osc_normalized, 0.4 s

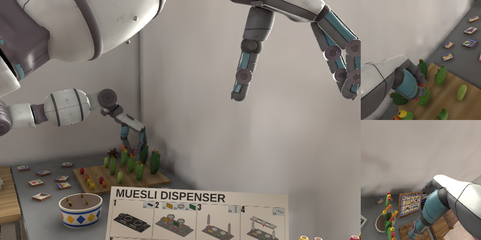R 697 -652 560, 8 -6 -99, 80 -59 10, 119, tips 21 -14 152, 30 130 154, 6 130 155. L 759 540 134, -1 6 -100, -96 28 2, 9, tips 22 -44 153, 34 -71 155, 9 -75 154. Camera 363 -1115 629, 34 92 -21, 94 -35 1

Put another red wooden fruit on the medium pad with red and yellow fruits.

[0.000, 0.000, 0.000, 0.000, 0.000, 0.000, -1.00, 0.000, 0.000, 0.000, 0.000, 0.000, 0.000, 0.000, 0.000, 0.000, 0.000, 0.002, -0.054, 0.000, 0.000, 0.000, 1.00, 0.000, 0.000, 0.000, 0.000, 0.000, 0.000, 0.000, 0.000, 0.000]
